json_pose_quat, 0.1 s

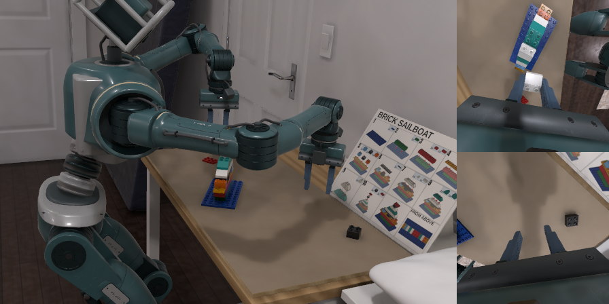R 528 -249 117, 0 1 -100, 81 -59 -1, 46. L 325 30 190, 0 1 -100, -98 17 0, 31. Base. Camera -66 -1416 650, 27 91 -33, 96 -27 5
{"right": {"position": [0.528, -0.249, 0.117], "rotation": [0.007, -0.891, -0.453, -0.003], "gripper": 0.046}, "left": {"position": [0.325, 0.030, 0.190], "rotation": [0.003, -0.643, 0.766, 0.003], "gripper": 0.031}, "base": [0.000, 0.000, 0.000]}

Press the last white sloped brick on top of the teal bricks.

{"right": {"position": [0.558, -0.285, 0.098], "rotation": [0.004, -0.899, -0.438, -0.005]}, "left": {"position": [0.327, -0.011, 0.186], "rotation": [-0.001, -0.588, 0.809, 0.001], "gripper": 0.021}}
